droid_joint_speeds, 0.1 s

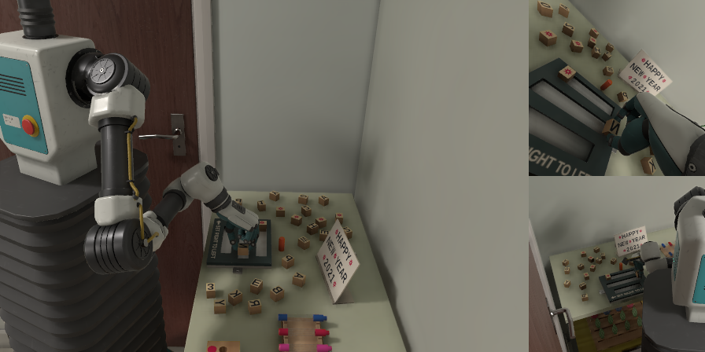R joints -43 24 132 -20 -85 80, 178 -385 871, -7 -4 -100, 45 -90 0, 12, tips 15 27 124, 15 64 125, 7 45 63, -10 42 56, -22 42 51. Torso joints 426. Base. Camera -671 -852 1583, 80 39 -46, 45 -89 2

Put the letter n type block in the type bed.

[0.02, -0.05, -0.08, -0.04, 0.08, -0.01, 1.00, 0.000, 0.000, 0.000, 0.000, 0.000, 0.000, 0.000, 0.000, 0.000, 0.000, 0.000, 0.000, 0.000, 0.000, 0.000, 0.000, 0.000, 0.000, 0.00]
